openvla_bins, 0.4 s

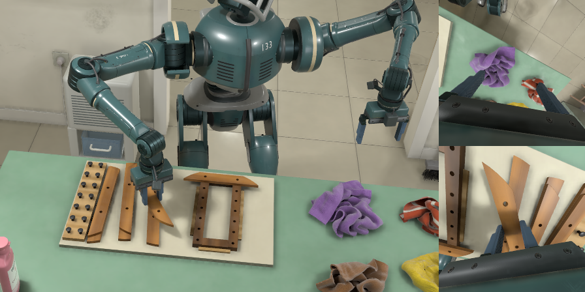R -195 151 1879, -6 75 66, -89 26 -38, 34. L 466 -25 1903, -6 75 66, 98 -7 18, 110. Base. Camera 2218, 6 -75 -66

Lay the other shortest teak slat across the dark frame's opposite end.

169 146 111 131 85 90 51 128 128 128 128 128 128 255 128 128 128
